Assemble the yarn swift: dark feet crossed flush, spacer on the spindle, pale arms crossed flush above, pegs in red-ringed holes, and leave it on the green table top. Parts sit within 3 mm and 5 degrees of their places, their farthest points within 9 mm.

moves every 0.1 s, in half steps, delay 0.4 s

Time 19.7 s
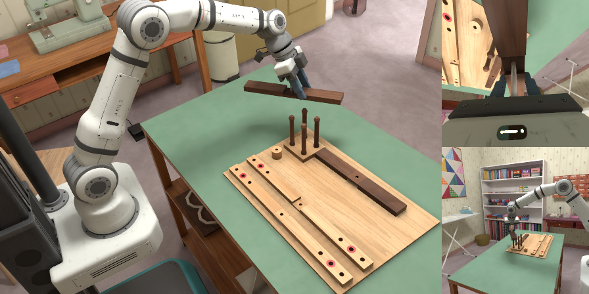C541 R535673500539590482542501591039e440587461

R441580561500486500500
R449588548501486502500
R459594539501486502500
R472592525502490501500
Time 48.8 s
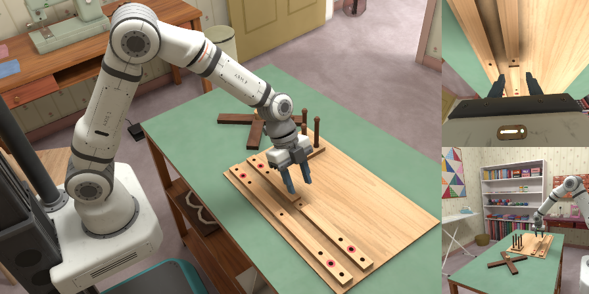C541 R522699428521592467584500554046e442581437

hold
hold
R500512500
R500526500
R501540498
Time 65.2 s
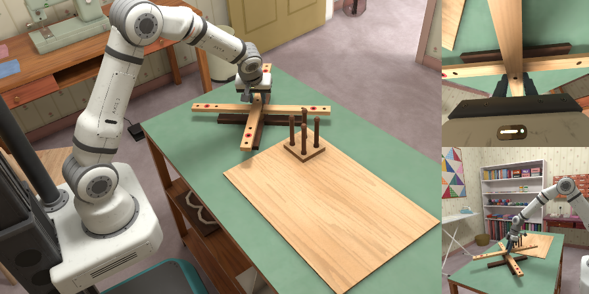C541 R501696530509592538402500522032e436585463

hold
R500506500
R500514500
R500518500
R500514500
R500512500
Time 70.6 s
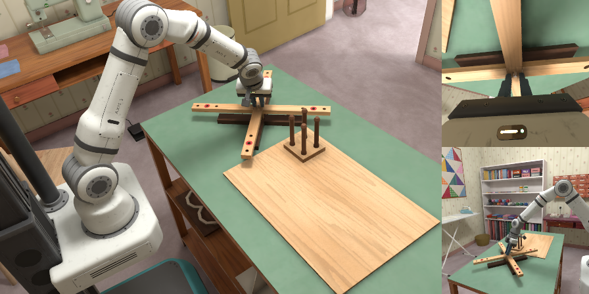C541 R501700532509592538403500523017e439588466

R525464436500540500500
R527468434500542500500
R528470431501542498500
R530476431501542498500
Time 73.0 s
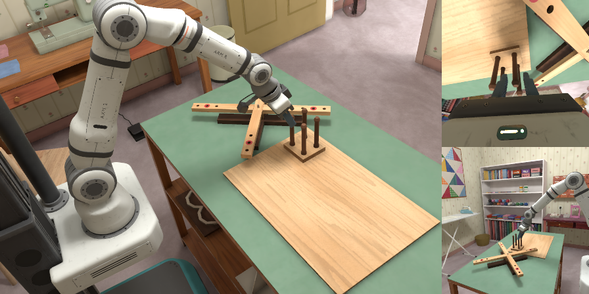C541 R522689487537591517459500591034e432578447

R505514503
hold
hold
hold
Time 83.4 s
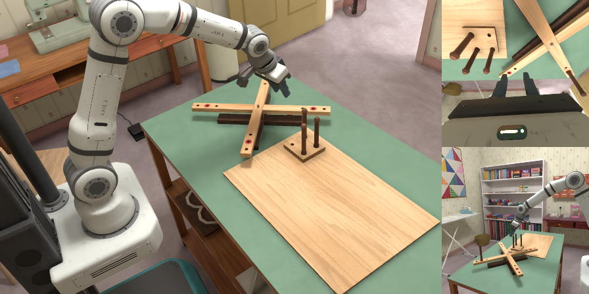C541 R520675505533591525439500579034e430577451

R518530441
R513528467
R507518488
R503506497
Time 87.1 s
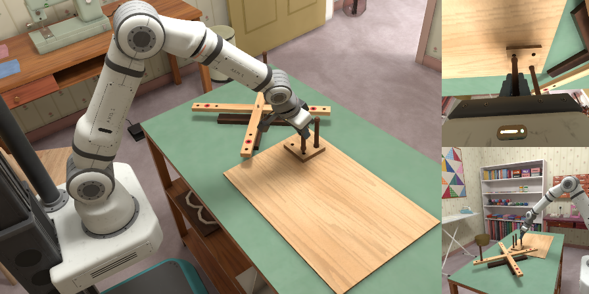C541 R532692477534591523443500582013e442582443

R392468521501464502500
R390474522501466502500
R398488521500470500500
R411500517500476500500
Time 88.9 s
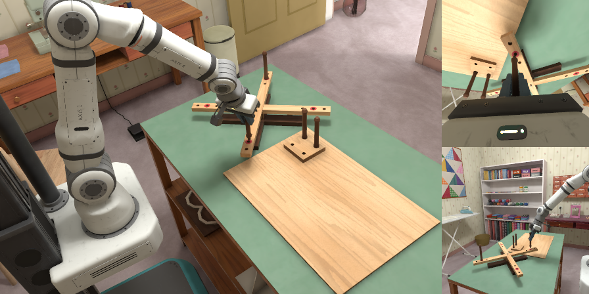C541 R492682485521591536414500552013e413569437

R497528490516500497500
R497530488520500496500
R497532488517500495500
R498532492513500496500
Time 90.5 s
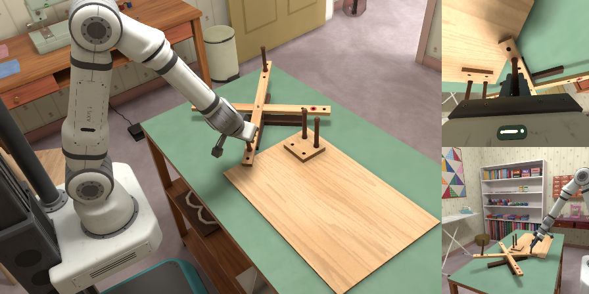C541 R490696483526581552414495551013e425573438

R503466510482498503500
R504472507484500503500
R502478508488500503500
R501488504494500502500
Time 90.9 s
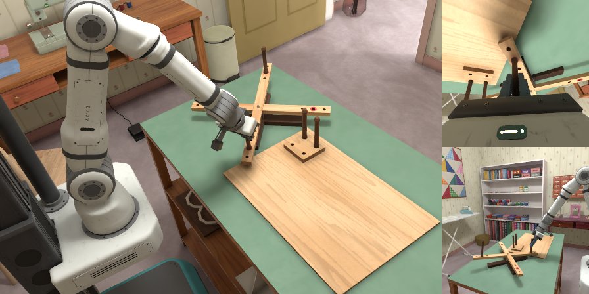C541 R490694484523586545414496552013e421572438

hold
hold
hold
R500500500500500500521
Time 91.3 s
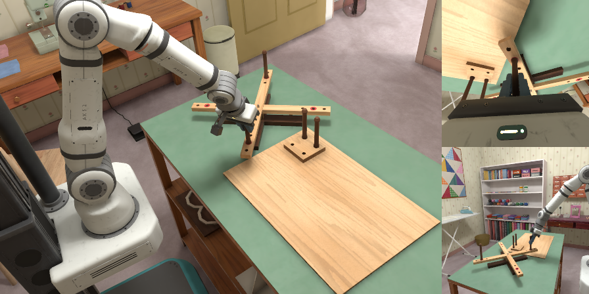C541 R491689485521591536414499551013e417571439

hold
hold
hold
hold
hold
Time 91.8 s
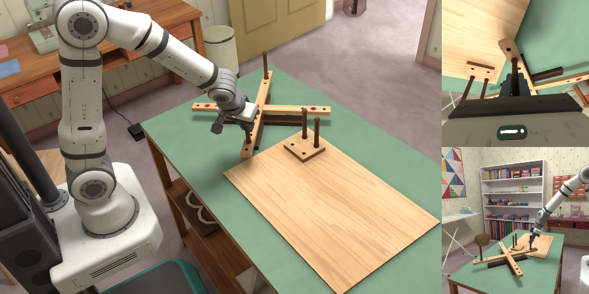C541 R491688485521591536414500551014e417570439

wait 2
R496486495
R492468488500502500500
R489444478500506500500
R495428474500510500500
R519420480500520500500
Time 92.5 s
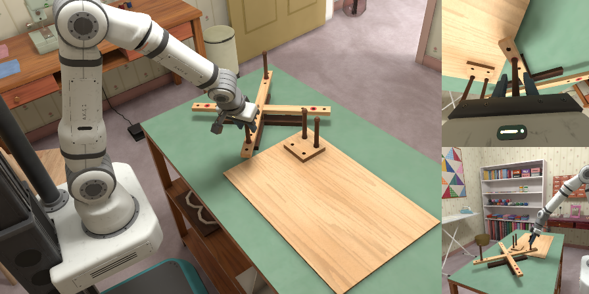C541 R491688485521591536414500551034e417570439

R549428490500528500500
R579454508500534500500
R597484524500534500500
R603508533500534500500
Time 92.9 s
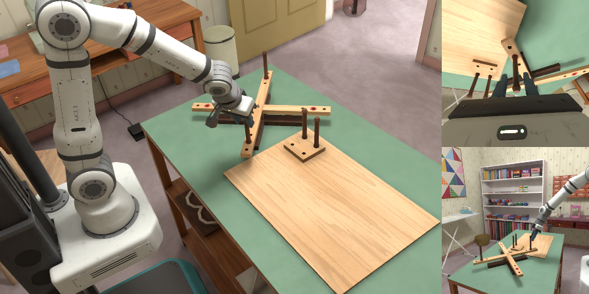C541 R489681483522591536415500553034e408568435

R602522535500534500500
R595534535499536498500
R590542536499534498500
R576548532501530498500
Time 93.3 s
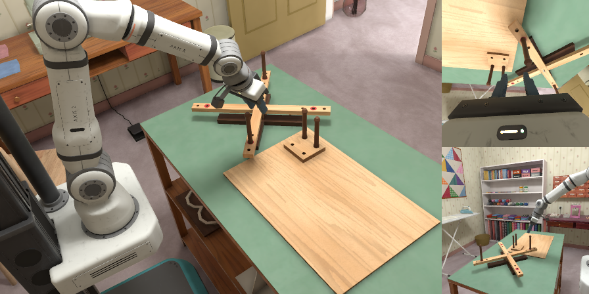C541 R503668483530591530429500571034e411569436

R562548526502524499500
R540540516
R523530508
R509516504499500498500
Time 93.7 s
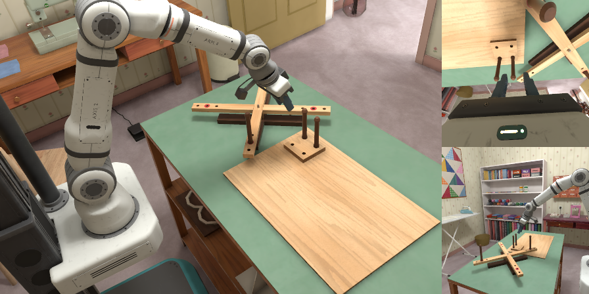C541 R522674490536591521448500586034e428575445

hold
hold
hold
hold
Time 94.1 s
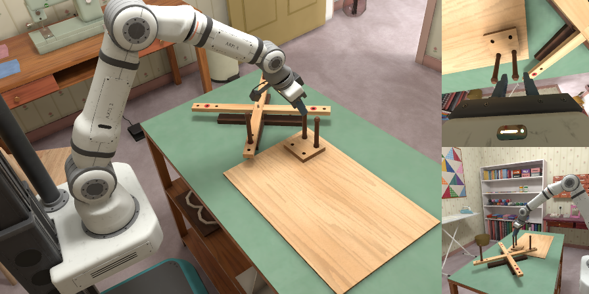C541 R532683493538591518458500591034e437581450

R502512499
R504526501
R507542502
R509546504
R512546505
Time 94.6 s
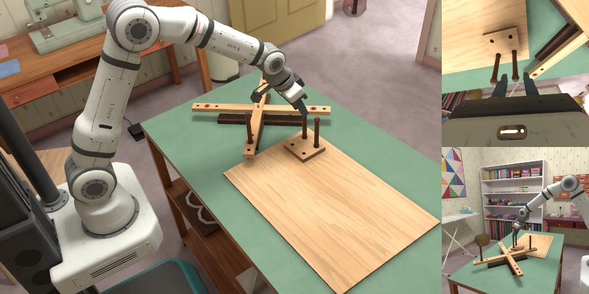C541 R532684494538591518458500591034e438581450

R512540505
R510532505
R507524504
R505512503
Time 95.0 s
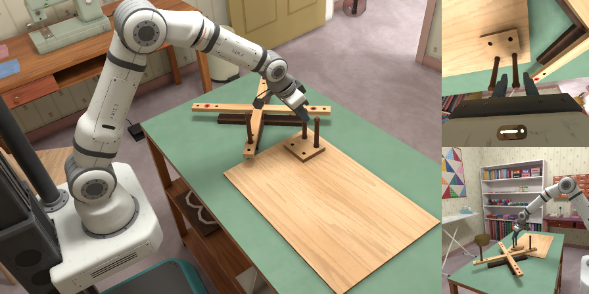C541 R534691494538591518458500591034e442584452

hold
hold
hold
hold
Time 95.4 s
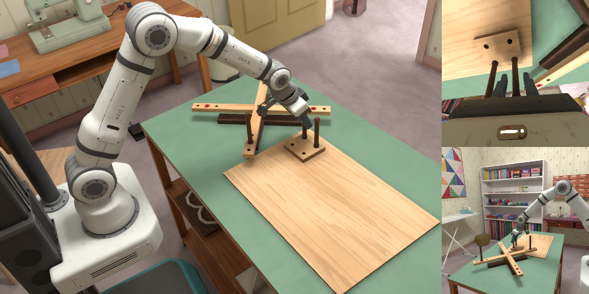C541 R536697495538591518458500591034e446588454

R500500500500502500466
hold
R500500500500500500500
hold
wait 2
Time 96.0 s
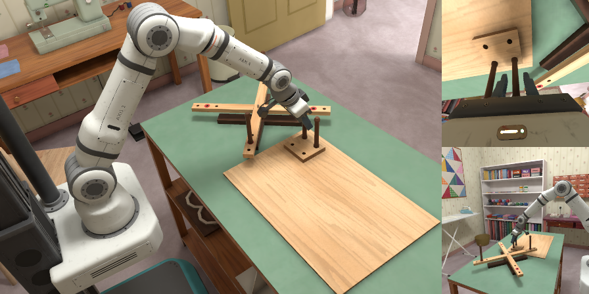C541 R536698495538591518458500591034e446588454

hold
hold
hold
hold
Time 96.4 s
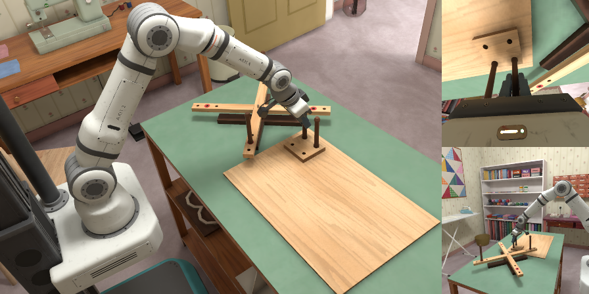C541 R536698495538591518458500591014e447588454

R500486500
R500470500
R501456502
R503452510500498500500
R513446530500494500500
R523442550500492500500
R531446572500492500500
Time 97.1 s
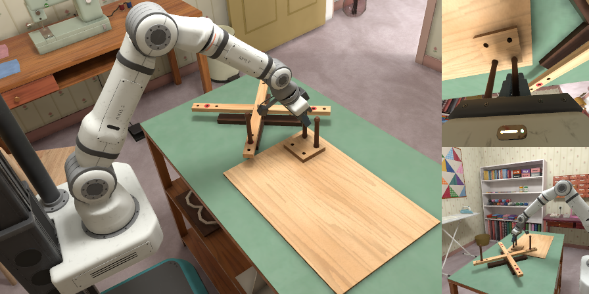C541 R536696495538591518458500591013e445587454

R537454585500490500500
R538472587500490500500
R534488575
R523508550502496499500
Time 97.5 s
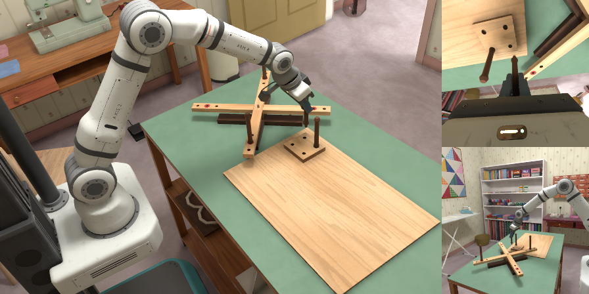C541 R538685500538591519455500589013e443586454

R511520524
R501518504
hold
hold
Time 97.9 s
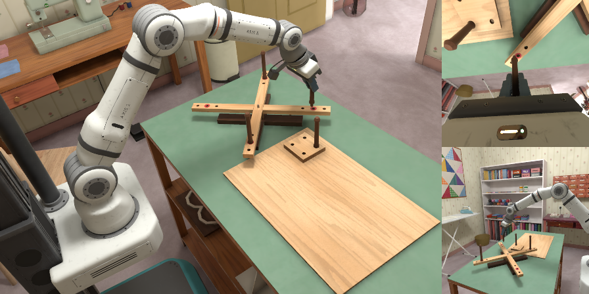C541 R545679517536591521450500587013e448593462

hold
hold
hold
hold
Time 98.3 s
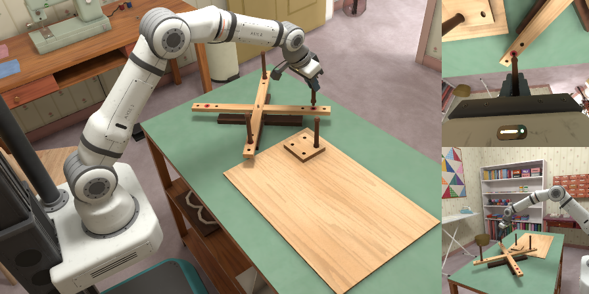C541 R547682520536591522449500586013e450595464

R500510500
R501520498
R501524498
R501518498
R504520499502500506500
R508526498502500514500
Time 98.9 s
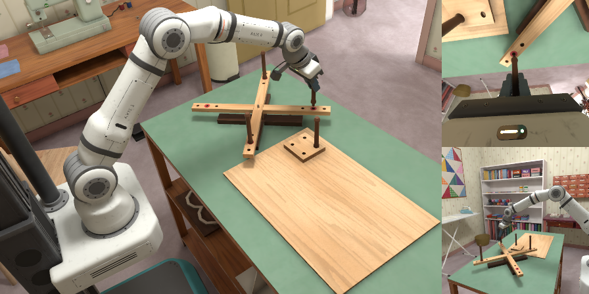C541 R547683520536591522449500586013e450595464

R510530497503500518500
R510530499505500517500
R508530500504500515500
R508534498504500515500
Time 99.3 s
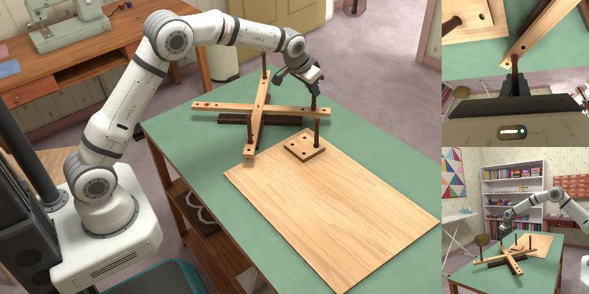C541 R547687519534591522449498586013e452597464

R505534496502500514500
R501538498501500510500
R498538501
R496538501
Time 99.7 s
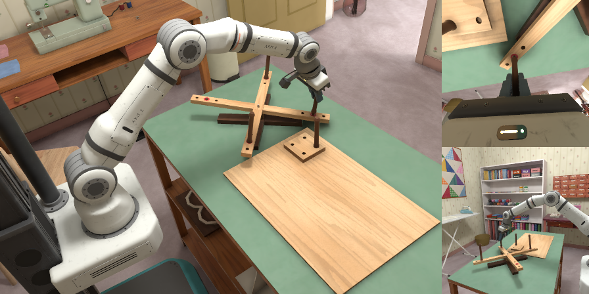C541 R549693519522594525450489586013e459604465

R496536501
R496536501
R496536501
R496534501
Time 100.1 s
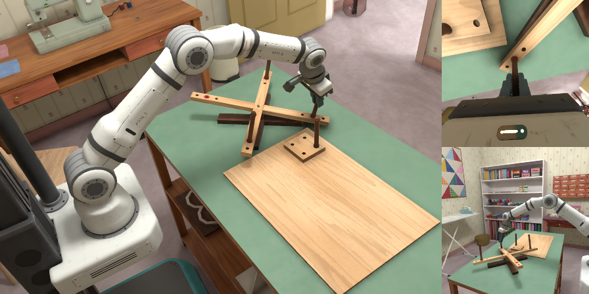C541 R549697519517595527451485586013e462608465

R498524501498500501500
R500512500498500499500
R498500501496500495500
R498488501495500491500
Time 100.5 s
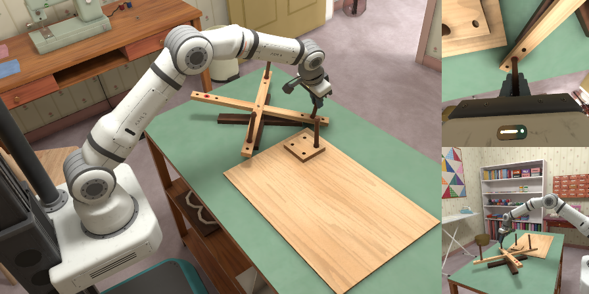C541 R549698519518595527451485586013e462608465

R496480501496500485500
R494476502495500483500
R492470502494500481500
R492472502497500482500
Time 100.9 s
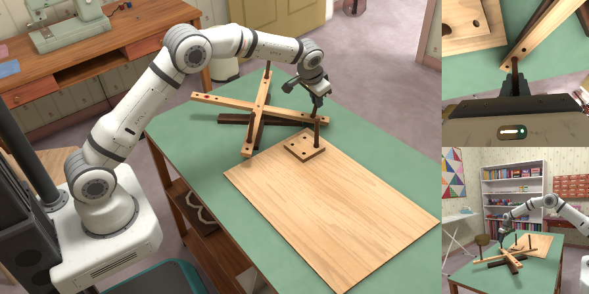C541 R549697519519595526451486586013e461607465

R492476502497500484500
R494480502499500490500
R496490501498500494500
hold
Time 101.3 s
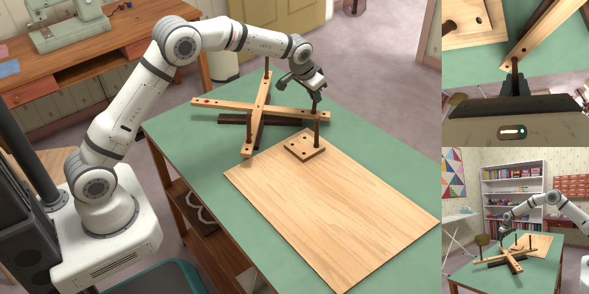C541 R548692519531592523450496586013e456601465

R499500498
hold
hold
hold
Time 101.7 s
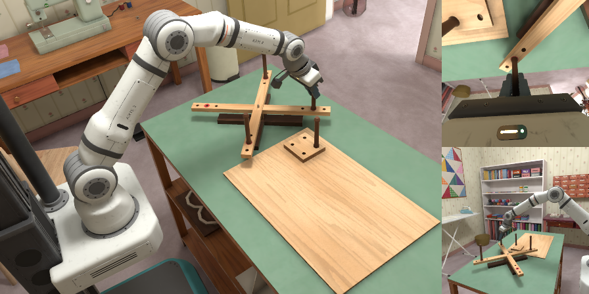C541 R547689520537590522449500586013e452597464

R500500500500500500521
hold
hold
hold
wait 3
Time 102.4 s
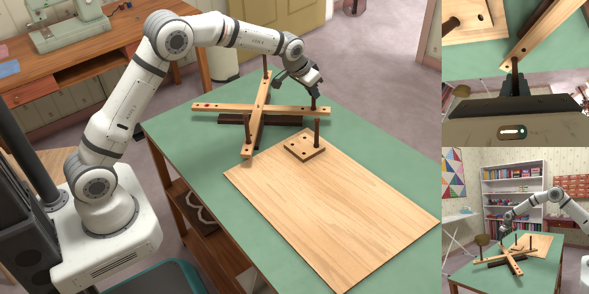C541 R547688519537590522449500586013e452597464

hold
R493484496
R487468489
R478448475500502500500
R473444458500506500500
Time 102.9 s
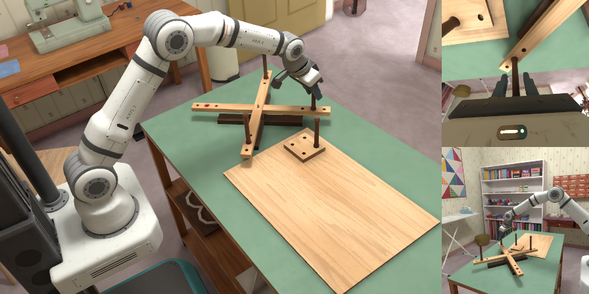C541 R547689519537590522449500586034e452597464

R473456429500512500500
R477474405498514501500
R483494392499516502500
R488508393501516502500
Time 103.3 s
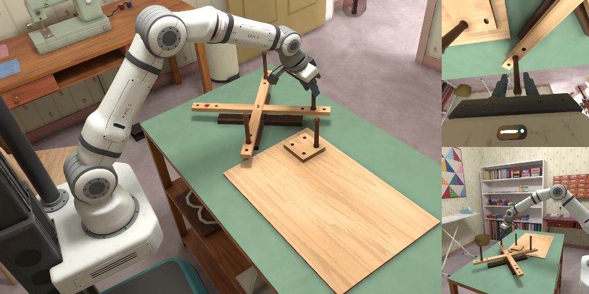C541 R545683517537590522450500586034e449593462

R493520402500516500500
R497524418498512501500
R500526444498508501500
R501524468
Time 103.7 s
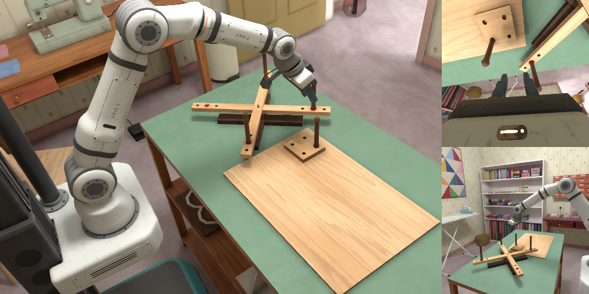C541 R540677498539590518459500591034e442584453

R502516487
hold
hold
hold
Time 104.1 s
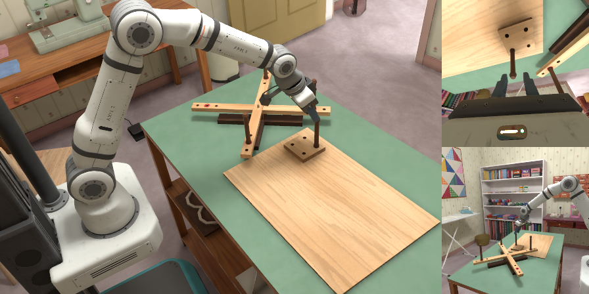C541 R539681484540591515466500594034e440582447

hold
R502512501
R505526503
R507542504
R509546504
R511546503
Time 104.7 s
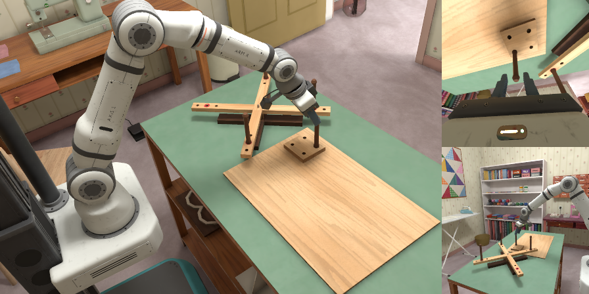C541 R539684482540590514466500594034e441582447

R512540505
R512532505
R507524504
R504514501
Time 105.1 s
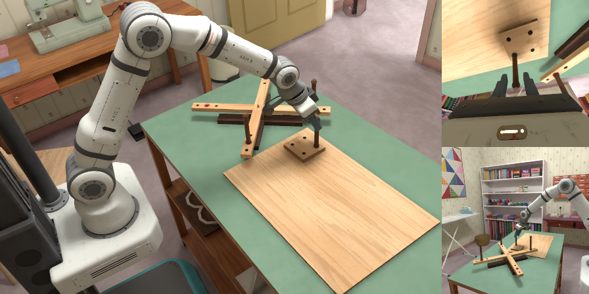C541 R541691483540591514466500594034e445585448

hold
hold
R500498500
hold
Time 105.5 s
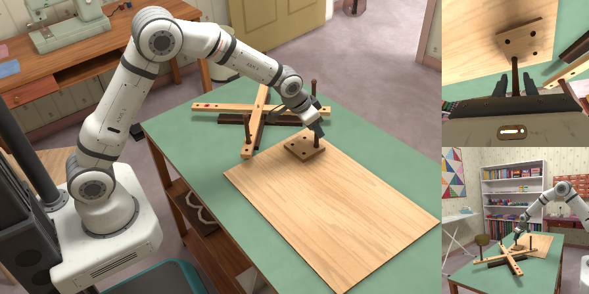C541 R543698483540591514466500594034e450589450

R500498500500500500466
hold
hold
hold
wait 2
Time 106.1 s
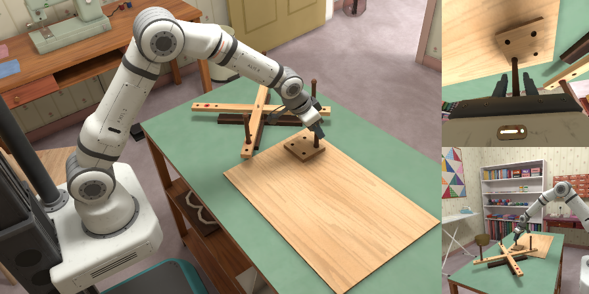C541 R543698483540591514466500594029e450589450

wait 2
R500486500
R498470501
R493458504
R481456512500498500500
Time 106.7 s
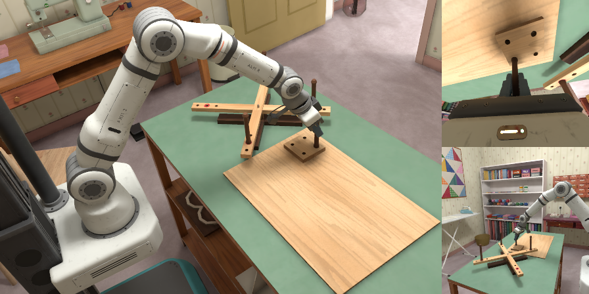C541 R543698483540591514466500594013e450589450

R458458529500494500500
R434458544500488500500
R414462556500484500500
R407466560501482502500
